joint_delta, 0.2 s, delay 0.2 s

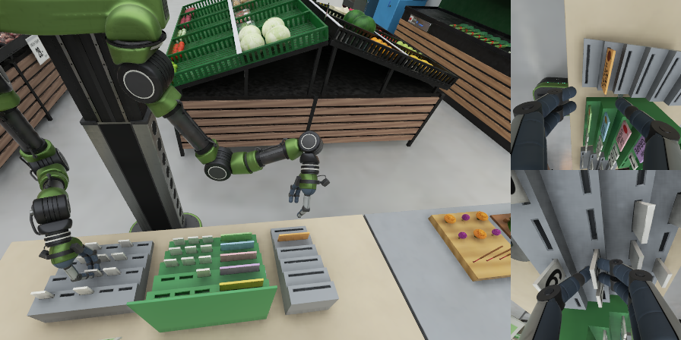R joints -33 -14 125 -17 -63 -140, 422 -10 925, 16 26 -95, -99 3 -15, 4, tips 0 -11 146, 12 10 147, -12 10 147. L joints 80 24 96 54 -107 129, 279 681 1017, 17 -17 -97, 99 5 17, 56, tips 0 37 145, 12 -36 147, -12 -35 146. Torso joints 671. Base. Camera 763 442 1730, -68 11 -72, 10 99 5

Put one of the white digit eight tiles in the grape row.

R498528537506437482497t500509495i500494497m500494497 L500500500500500500501t500500500i500500500m500500500 B500500500
